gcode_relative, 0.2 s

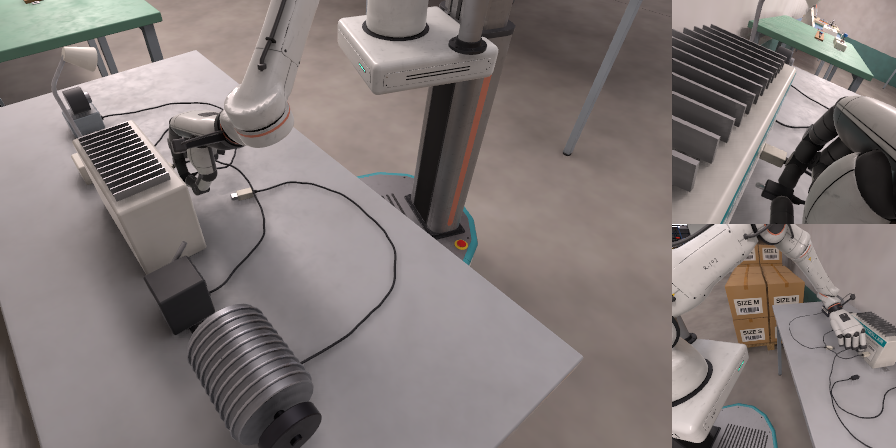R 627 338 901, 32 -11 -94, 32 -92 22, 1, tips 24 50 154, 26 80 157, 9 64 89, -15 61 79, -31 59 72. Base. Camera 542 1060 1457, -20 -67 -71, -96 29 0

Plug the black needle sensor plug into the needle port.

G91 G1 X7.0 Y2.7 Z0.2 A0.0 B0.0 C0.0 S0.0
M100 (thumb) 0.0 -0.9 0.5
M100 (index) 0.0 1.0 1.0
